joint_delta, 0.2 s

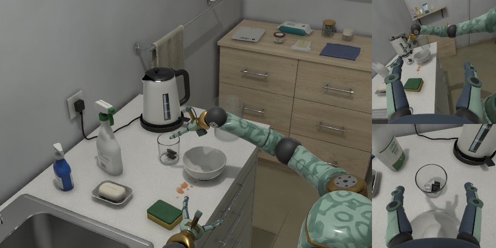R joints 81 46 -50 73 -135 66 -62, 617 -315 142, 80 -12 -58, -15 -99 0, 83, tips 0 -50 96, 0 49 97. L joints 44 34 -2 123 -67 73 -134, 346 76 219, 7 -99 -7, -93 -4 -36, 83, tips 0 50 96, 0 -49 97. Torso joints 329. Camera 3 798 967, 40 -75 -53, -89 -46 -2

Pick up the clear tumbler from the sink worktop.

R495499499500497495503500i500500500
